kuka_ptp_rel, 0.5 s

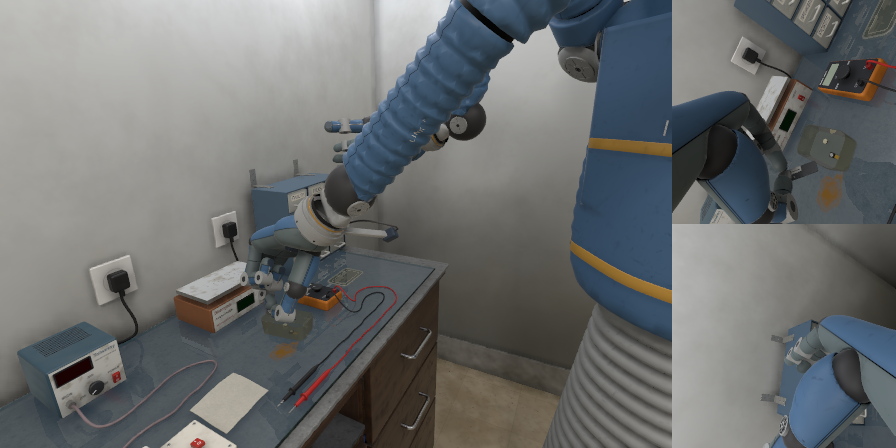R joints 133 -15 0 139 59 69 121, 591 -468 381, 95 -30 -2, -28 -87 -41, 154, tips 26 -17 196, 37 167 199, 7 168 200, -22 168 194. L joints 103 -17 28 66 28 7 -91, 803 -193 85, 40 10 -91, -38 92 -7, 0, tips 29 -56 177, 33 -92 179, 11 -72 102, -19 -69 90. Torso joints 334. Camera 797 471 458, -19 -94 -30, -98 21 -5

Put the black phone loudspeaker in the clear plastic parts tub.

R: PTP_REL {A1 0.02, A2 -0.05, A3 0.05, A4 -0.04, A5 0.10, A6 -0.02, A7 -0.07}
L: PTP_REL {A1 -1.72, A2 -2.04, A3 2.56, A4 0.08, A5 -10.96, A6 3.33, A7 -6.16}
L: GRIP(0.2)
